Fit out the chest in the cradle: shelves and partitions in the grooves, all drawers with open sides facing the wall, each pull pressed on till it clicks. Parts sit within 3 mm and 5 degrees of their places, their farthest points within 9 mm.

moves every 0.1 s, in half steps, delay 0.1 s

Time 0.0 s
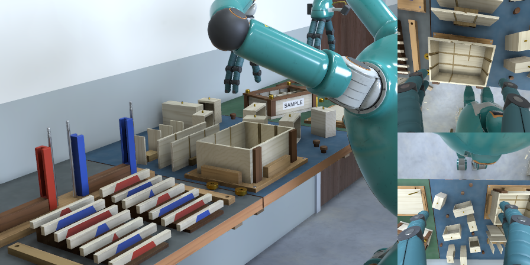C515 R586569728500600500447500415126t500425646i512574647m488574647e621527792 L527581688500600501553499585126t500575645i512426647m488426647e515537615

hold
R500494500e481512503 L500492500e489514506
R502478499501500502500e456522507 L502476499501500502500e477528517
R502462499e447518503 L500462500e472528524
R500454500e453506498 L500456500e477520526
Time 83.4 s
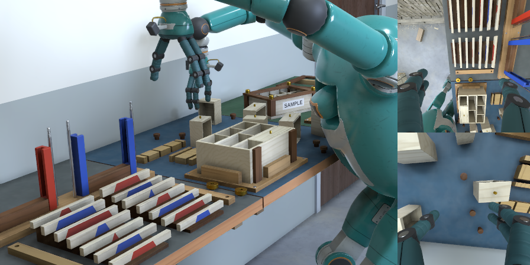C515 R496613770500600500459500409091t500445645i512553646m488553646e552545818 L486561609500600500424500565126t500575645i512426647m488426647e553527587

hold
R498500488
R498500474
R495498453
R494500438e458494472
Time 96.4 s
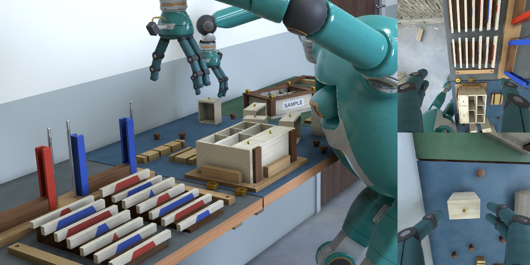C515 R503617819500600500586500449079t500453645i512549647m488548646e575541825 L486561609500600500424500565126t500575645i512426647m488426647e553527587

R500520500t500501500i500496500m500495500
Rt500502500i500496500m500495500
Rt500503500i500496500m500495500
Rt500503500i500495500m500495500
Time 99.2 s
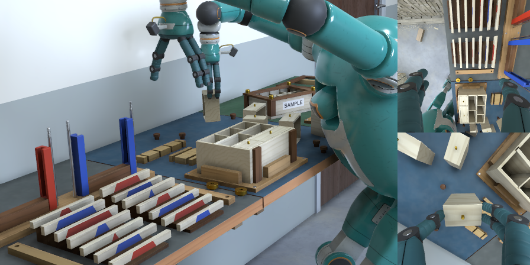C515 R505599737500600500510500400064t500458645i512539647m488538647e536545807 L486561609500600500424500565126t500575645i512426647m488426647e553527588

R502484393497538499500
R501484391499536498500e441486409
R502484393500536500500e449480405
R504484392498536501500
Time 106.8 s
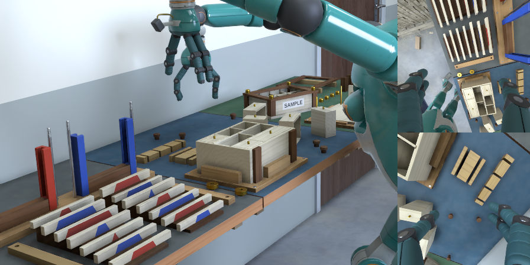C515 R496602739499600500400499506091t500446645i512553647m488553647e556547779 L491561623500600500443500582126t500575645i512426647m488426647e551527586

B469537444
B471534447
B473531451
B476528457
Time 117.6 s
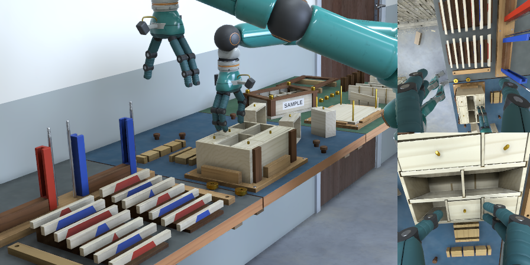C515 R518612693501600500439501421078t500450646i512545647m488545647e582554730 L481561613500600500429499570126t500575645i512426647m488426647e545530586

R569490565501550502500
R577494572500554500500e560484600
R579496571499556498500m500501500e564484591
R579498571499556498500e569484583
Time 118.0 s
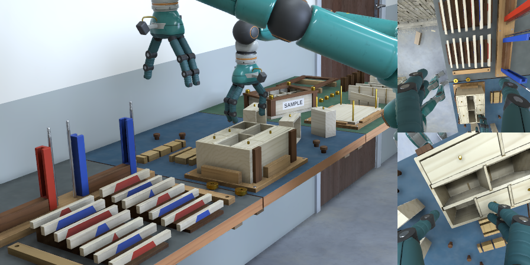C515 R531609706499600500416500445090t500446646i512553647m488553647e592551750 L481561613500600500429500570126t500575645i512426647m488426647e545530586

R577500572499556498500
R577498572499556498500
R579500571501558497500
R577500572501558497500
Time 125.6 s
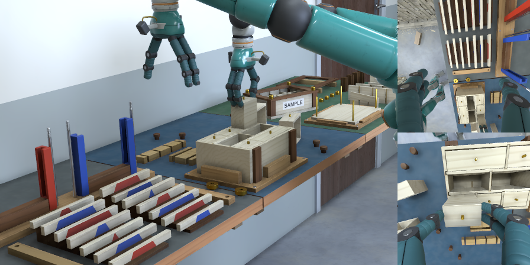C515 R528599706500600500442500419064t500457646i512538646m488538647e590548746 L481561613500600500429500570126t500575645i512426647m488426647e545530586

R500550500
R498554501
R500550500
R500540500
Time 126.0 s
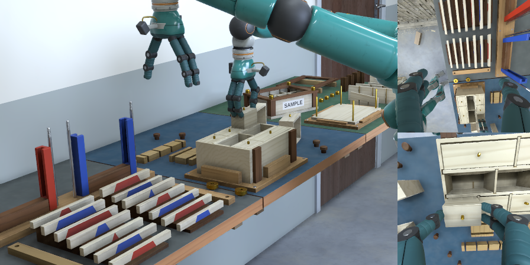C515 R528608706500600500442500419064t500457646i512538646m488538647e590553747 L481561613500600500429500570126t500575645i512426647m488426647e545530586

R500526500
R500514500
R500506500
hold
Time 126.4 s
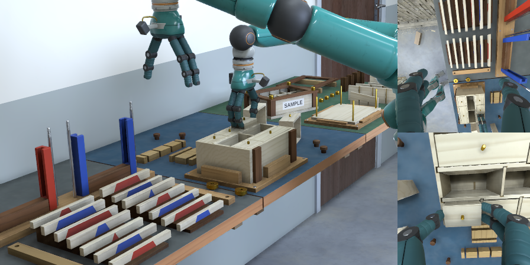C515 R528614706500600500442500419064t500457646i512538646m488538647e590557747 L481561613500600500429500570126t500575645i512426647m488426647e545530586

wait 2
Rt500509499i500492499m500493499
R500500500t500501500i500499500m500499500
Rt500499500i500502500m500502500
R501498502t500498500i500503500m500503500
R501486502t500497500i500504500m500504500
R500474500500502500500t500492500i500509500m500509500e501480497
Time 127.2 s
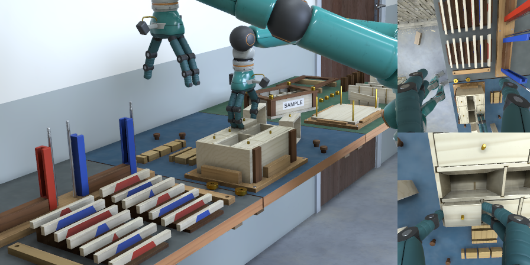C515 R528615706500600500442500419068t500455645i512540646m488540647e590557748 L481561613500600500429500570126t500575645i512426647m488426647e545530586

R504472503500510500500t500485500i500517500m500517500
R509480509500520500500t500482500i500523500m500523500
R517486520500538500500t500481501i500523500m500520500
R524490528500556500500t500487500m500515500
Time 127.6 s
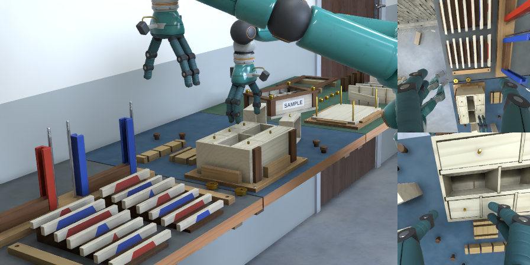C515 R529610707500600500436500423100t500440646i512557647m488557647e591553748 L481561613500600500429500570126t500575645i512426647m488426647e545530586

R530494531500568500500m500508499
R533496532500574500500t500497499i500502500e531490538
R534498534500576500500e533486537
R535498536499578498500e531486533
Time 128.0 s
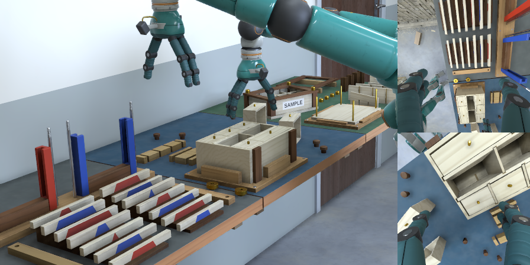C515 R535608714500600500408500461126t500427646i512572647m488572647e596552756 L481561613500600500429500570126t500575645i512426647m488426647e545530586

R535502536499578498500
R533502537500576500500
R532500535500576500500
R534502534499578498500
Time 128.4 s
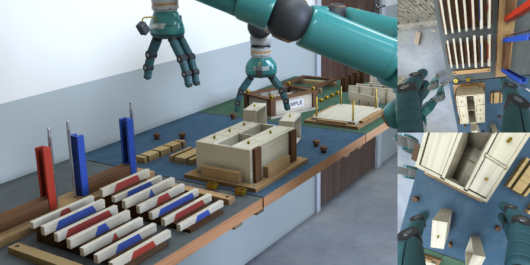C515 R542608722500600500401500516126t500426645i512572647m488572646e604550763 L481561613500600500429500570126t500575645i512426647m488426647e545530586

R534504534499578498500
R533504537502576499500e536490526
R533504537502576499500e538488525
R534504534500578500500e538490525
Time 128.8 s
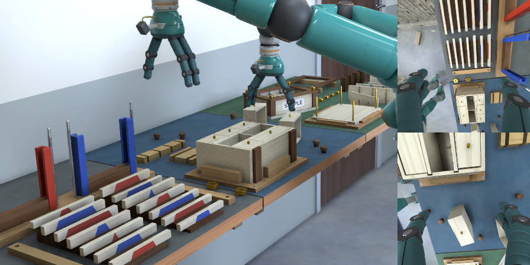C515 R549609729500600500426500567126t500426645i512572647m488572646e612549770 L481561613500600500429500570126t500575645i512426647m488426647e545530586

R534508534500578500500e542492523
R533506537500578500500
R533508537499576498500
R534510534499574498500
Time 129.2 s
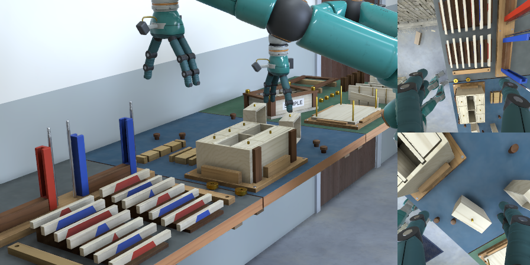C515 R556610737500600500474500597126t500426645i512572647m488572646e620547775 L481561613500600500429500570126t500575645i512426647m488426647e545530586

R529512530500566500500
R524510524500556500500
R516510517500540500500
R510512510500524500500
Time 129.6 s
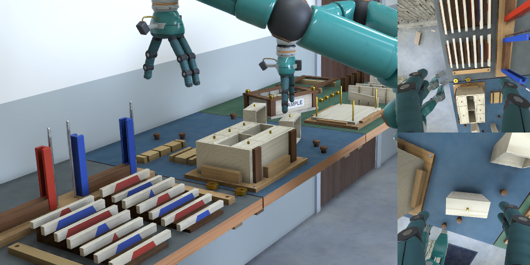C515 R563612743500600500523500597126t500426645i512572647m488572646e628547779 L481561613500600500429499570126t500575645i512426647m488426647e545530586

hold
hold
hold
R500500500
hold
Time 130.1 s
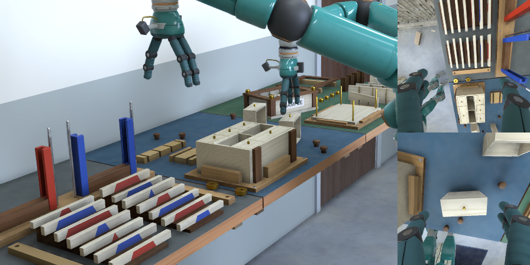C515 R564614744500600500533500594126t500426645i512572647m488572646e630547780 L481561613500600500429500570126t500575645i512426647m488426647e545530586

hold
R500510500t500506500i500495500m500494500
R499522503
R498534501t500505500i500496500m500495500
R500538500t500503500i500496500m500495500
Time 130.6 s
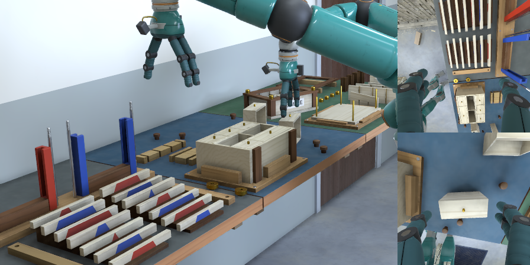C515 R564617745500600500533500594118t500431646i512568647m488566647e630548780 L481561613500600500429500570126t500575645i512426647m488426647e545530586

R500532500t500503500i500496500m500495500
R500520500t500503500i500496500m500495500
R500510500t500503500i500497500m500495500
Rt500503500i500497500m500495500
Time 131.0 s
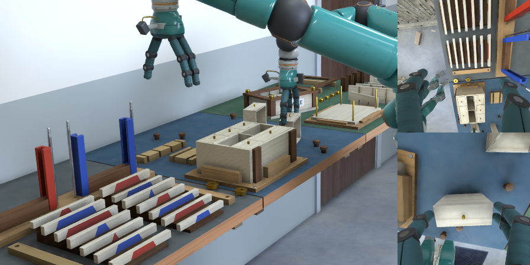C515 R564623745500600500533500594109t500435646i512563647m488561647e629551780 L481561613500600500429500570126t500575645i512426647m488426647e545530586

Rt500503500i500497500m500495500
Rt500499500i500497499m500500501
Ri500497499m500501500
Ri500496500
Ri500495500
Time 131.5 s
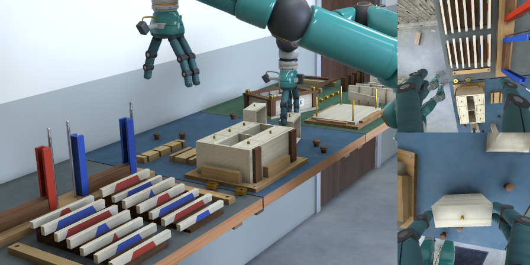C515 R564623745500600500533500594107t500435645i512558646m488559647e629551780 L481561613500600500429500570126t500575645i512426647m488426647e545530586

R500496500t500506501i500497501m500498501
R500484500t500514501i500493501m500492501e499488498
R498466496502496499500t500520501i500488501m500487501e499480494
R492440486500478500500t500519501i500484501m500486501e493472490
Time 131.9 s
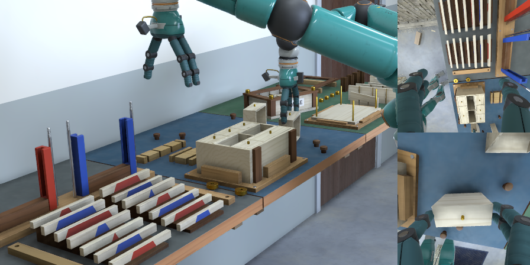C515 R564620745500600500532500595103t500438646i512558646m488558647e629550780 L481561613500600500429499570126t500575645i512426647m488426647e545529586

R488426473500458500500t500519501i500483501m500485501e484478488
R480424463500440500500e473480483
R477442458501432497500e464484479
R475454457500428500500e463484477
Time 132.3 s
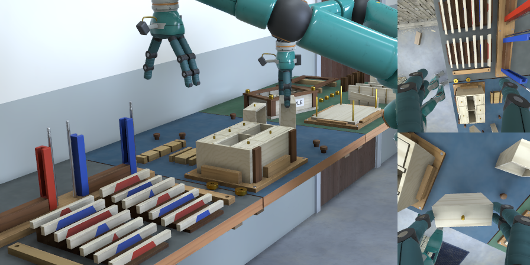C515 R561606739500600500499500600102t500439645i512558646m488558647e626546777 L481561613500600500429500570126t500575645i512426647m488426647e545530586

R475464457500426500500
R475468457500426500500
R477474456500428500500
R477478456500428500500
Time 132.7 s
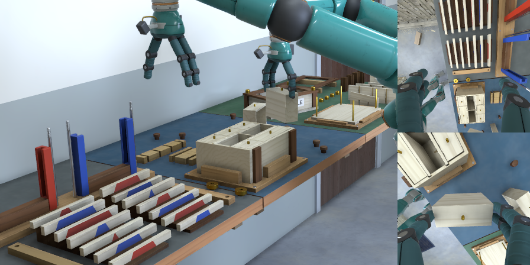C515 R555598729500600500448500585102t500439645i512558646m488558647e617543772 L481561613500600500429500570126t500575645i512426647m488426647e545530586

R475480457500426500500
R474482455500426500500e463494470
R475484457500428500500e465492469
R477486456500428500500e462498466
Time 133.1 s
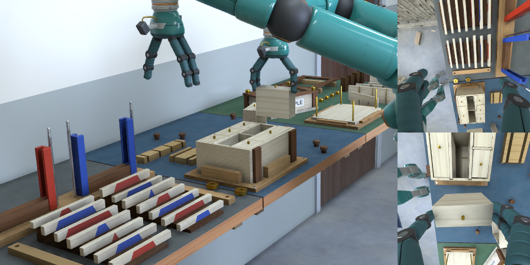C515 R550594720500600501411500546102t500439645i512558646m488558647e609543766 L481561613500600500429500570126t500575645i512426647m488426647e545530586

R475488457500426500500e464502467
R475492457500426500500e466500466
R475492457500426500500
R476492454500428500500
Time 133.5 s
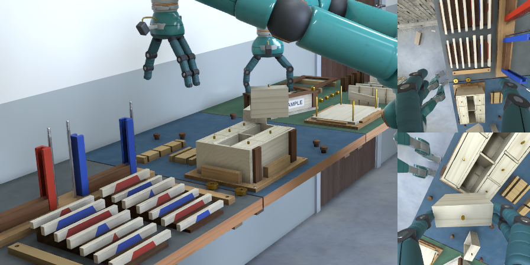C515 R544591710500600501400500493102t500439645i512558646m488558647e602543759 L481561613500600500429500570126t500575645i512426647m488426647e545530586

R477498456500428500500
R475502457500428500500
R476504459500430500500
R480508463500438500500
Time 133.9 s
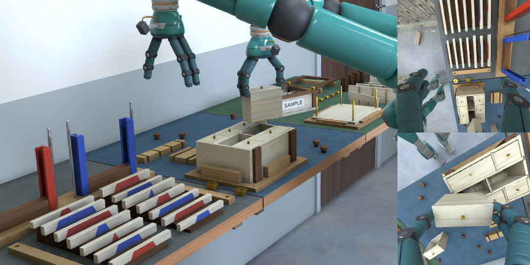C515 R539591701500600501417501444102t500439645i512558646m488558647e595544751 L481561613500600500429500570126t500575645i512426647m488426647e545530586

R484510470500448500500e484500474
R488514482500466500500e488502482
R492512489500480500500
R497510495
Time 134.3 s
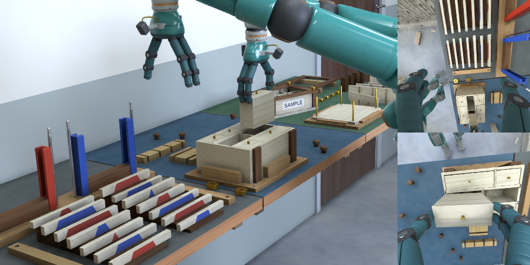C515 R536593695500600501440501420102t500439645i512558646m488558647e591545745 L481561613500600500429500570126t500575645i512426647m488426647e545530586

hold
hold
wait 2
R500502500501500502500
R502506499502500504500
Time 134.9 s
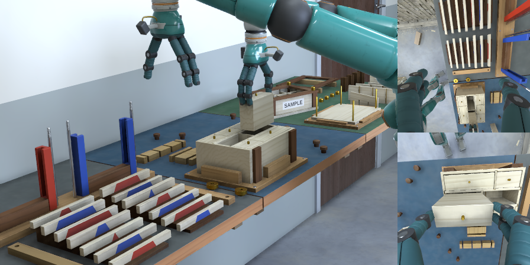C515 R536594695500600501442501419102t500439645i512558646m488558647e590546744 L481561613500600500429500570126t500575645i512426647m488426647e545530586

R502510499502498504500
R502510499
R500508500501500502500
R500510500
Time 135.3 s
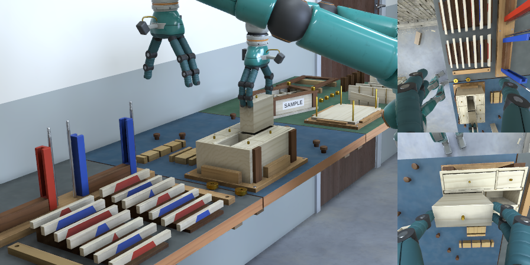C515 R536596695498600502443501418102t500439645i512558646m488558647e590547745 L481561613500600500429500570126t500575645i512426647m488426647e545530586

R500510500
R500512500
R500512500
hold
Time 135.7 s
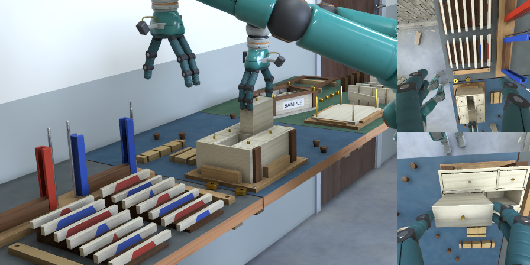C515 R536598695498600503442501418102t500439645i512558646m488558647e590548745 L481561613500600500429500570126t500575645i512426647m488426647e545530586

hold
hold
R500516500
R500534500
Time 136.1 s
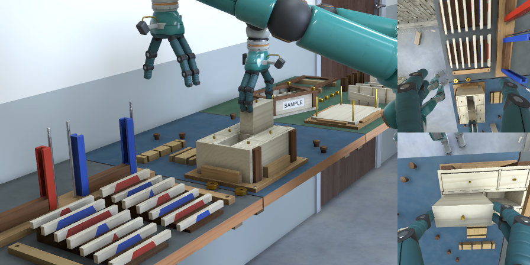C515 R536599695498600503442501418102t500439645i512558646m488558647e590548746 L481561613500600500429500570126t500575645i512426647m488426647e545530586

R498548501
R498552501
R500548500
R500540500
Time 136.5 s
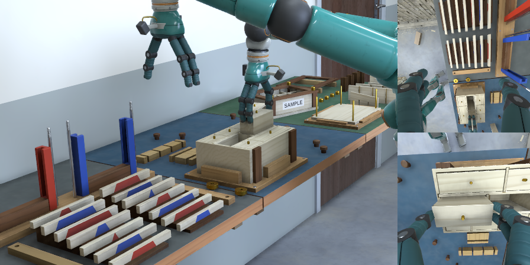C515 R536608695498600502442501418102t500439645i512558646m488558647e590553746 L481561613500600500429500570126t500575645i512426647m488426647e545530586

R500526500
R500514500
R500504500
hold
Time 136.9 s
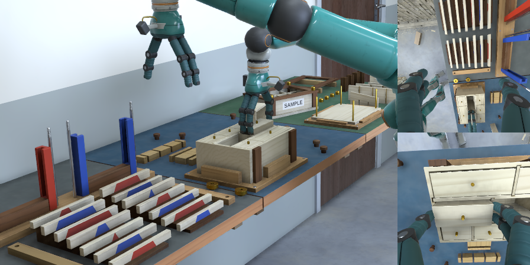C515 R536614695498600502442501418102t500439645i512558646m488558647e589557747 L481561613500600500429500570126t500575645i512426647m488426647e545530586

hold
R499502503t500514502i500487501m500489501
Rt500505501i500496501m500496501
Rt500499500i500501500m500501500
R500498500t500498500i500502500m500502500
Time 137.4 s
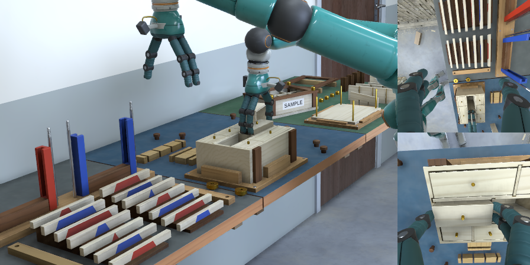C515 R536615695498600502443501418104t500438645i512558647m488558647e590557747 L481561613500600500429499570126t500575645i512426647m488426647e545530586

R500488500500502500500t500497500i500503500m500503500e502486499
R500480504500506500500t500496500i500504500m500504500
R500478521500520500500t500490500i500512500m500512500
R503486539497536499500t500493500
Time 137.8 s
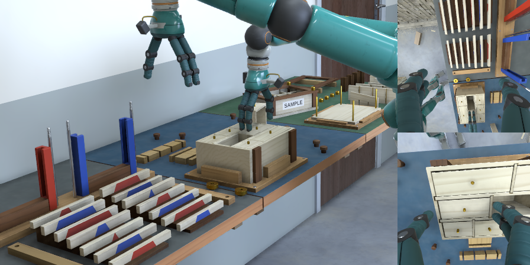C515 R536612696498600503440501420113t500433645i512563647m488563647e590555747 L481561613500600500429499570126t500575645i512426647m488426647e545529586

R502490560495554498500t500495500
R503494573496568497500t500499500
R504494580496574497500
R504496580497576499500e532494539
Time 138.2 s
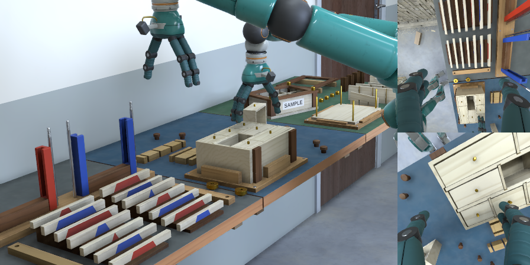C515 R537610709500600501412500452126t500426645i512572646m488572647e595554754 L481561613500600500429500570126t500575645i512426647m488426647e545530586

R504498580500576500500e532488535
R504498580502574499500
R504498580500574500500
R504502580500576500500
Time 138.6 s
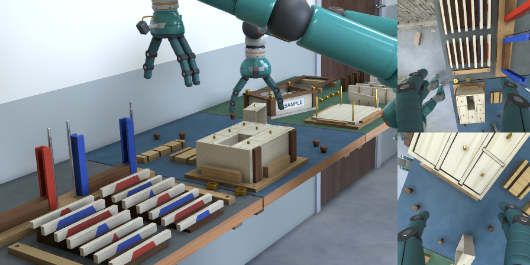C515 R537609726500600500400500506126t500426645i512572646m488572647e602553762 L481561613500600500429499570126t500575645i512426647m488426647e545530586

R502502580500576500500
R502500580500574500500
R504502580500574500500e521494518
R503502578500574500500
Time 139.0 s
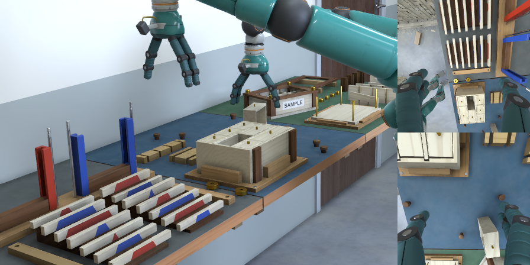C515 R538609743500600500419500558126t500426645i512572646m488572647e608553768 L481561613500600500429499570126t500575645i512426647m488426647e545530586

R503502578500574500500
R504504580500574500500
R504506580500576500500
R504504580500576500500
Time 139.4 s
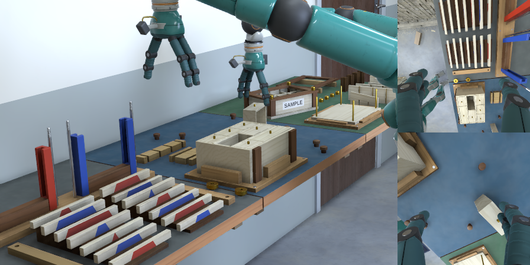C515 R539610761500600500462500592126t500426645i512572646m488572647e612553771 L481561613500600500429499570126t500575645i512426647m488426647e545530586

R503506578500574500500e507498505
R502508576500572500500
R502510567500564500500
R502510555500552500500
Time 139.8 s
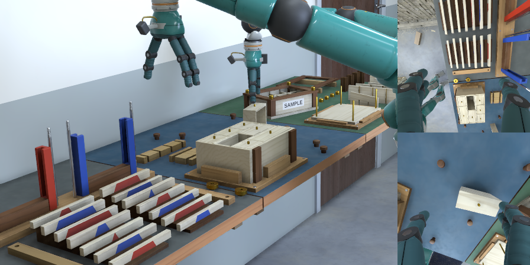C515 R539612777500600500516501599126t500426645i512572646m488572647e614554772 L481561613500600500429499570126t500575645i512426647m488426647e545530586

R502512538502536499500
R501510522502522499500
R499506512
R499502503500502500500
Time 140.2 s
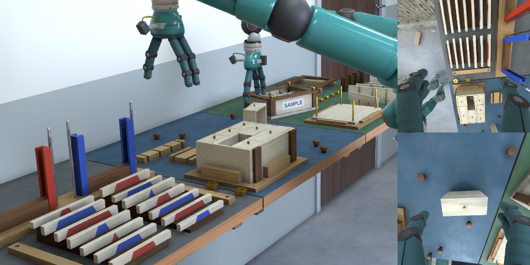C515 R540614785500600500539500592126t500426645i512572646m488572647e613555772 L481561613500600500429499570126t500575645i512426647m488426647e545530586

hold
hold
hold
R500510500t500505500i500495500m500496500
R500520500t500506500
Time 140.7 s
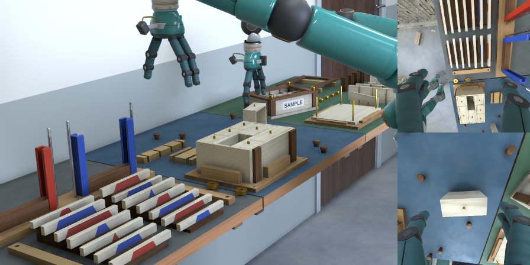C515 R540614785500600500539500592126t500427645i512572646m488572647e613555772 L481561613500600500429500570126t500575645i512426647m488426647e545530586

R499532498t500505500i500495500m500496500
R499538498t500503500i500495500m500496500
R498532501t500503500i500495500m500496500
R500520500t500503500i500495500m500496500
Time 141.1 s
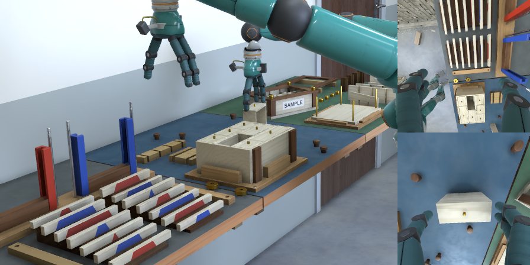C515 R539621784500600500539500592115t500433646i512564647m488566647e613558773 L481561613500600500429500570126t500575645i512426647m488426647e545530586

R500508500t500503500i500495500m500497500
Rt500503500i500495500m500497499
Rt500503500i500495500m500497499
R500500500t500498500i500501500m500496500
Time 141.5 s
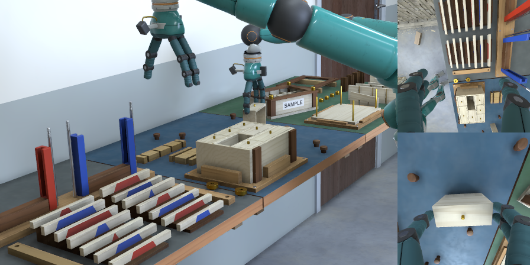C515 R539623784500600500539500592106t500437646i512559647m488561647e613560773 L481561613500600500429500570126t500575645i512426647m488426647e545530586

Ri500501500m500495500
Rm500495500
Rm500495500
R500498500t500507501i500497501m500498501
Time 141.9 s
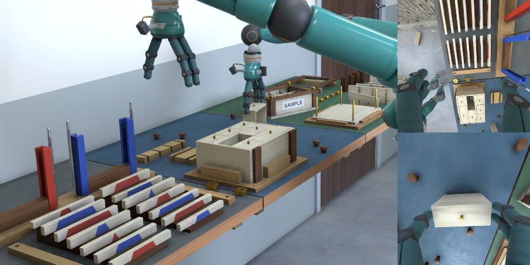C515 R539623784500600500539500592107t500434645i512560647m488557646e613560773 L481561613500600500429500570126t500575645i512426647m488426647e545530586

R500484500t500515502i500491501m500494501
R500462496500496500500t500521502i500487501m500488501
R498436479500484500500i500486501m500484501e500464496
R494420458500470500500t500519501i500485501m500483501
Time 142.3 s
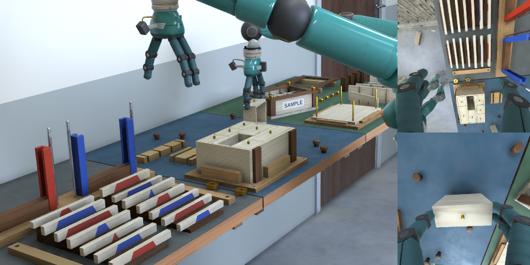C515 R539617784500600500537500593102t500438646i512558647m488558647e613558773 L481561613500600500429500570126t500575645i512426647m488426647e545530586

R488418434500452500500
R485430417500438500500
R483446405500428500500
R483458400500424500500
